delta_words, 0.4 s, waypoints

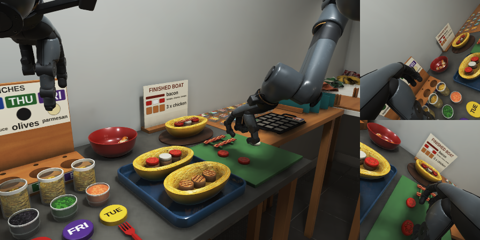R 187 305 747, 0 100 1, -49 -1 87, 28, tips 17 16 108, 27 77 109, 6 44 75, -13 40 67. L -214 93 446, -6 98 16, 29 17 -94, 75, tips 17 -1 124, 28 -93 125, 6 -92 125, -13 -40 66. Base. Camera 392, 0 31 95, 100 -1 0

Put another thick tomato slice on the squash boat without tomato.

R right 16 down 53 away 3 tipaway 0 open 1t500500500i500500500m500500499r500500500 L right 0 close 1t500500500i500500500m500500500r500500500 B500500500
